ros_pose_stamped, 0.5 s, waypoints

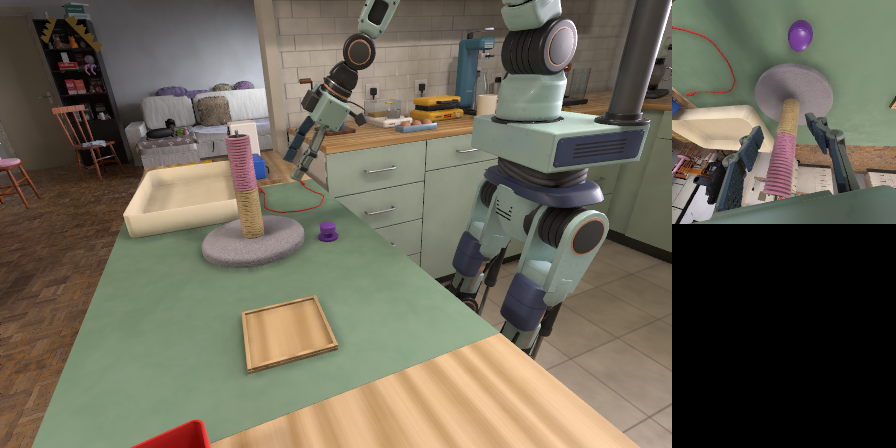R 566 -94 203, 54 -20 -82, -10 95 -30, 75. Base. Camera 627 731 409, -17 -90 -41, -98 21 -5
pose: {position: {x: 0.5657, y: -0.0938, z: 0.2031}, orientation: {x: -0.089, y: 0.950, z: -0.132, w: 0.270}}
gripper: {position: 0.0748}
base: {forward: 0.0000, left: 0.0000, turn_left: 0.000}

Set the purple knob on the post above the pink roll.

pose: {position: {x: 0.5040, y: -0.0835, z: 0.1140}, orientation: {x: -0.291, y: 0.953, z: -0.047, w: 0.070}}
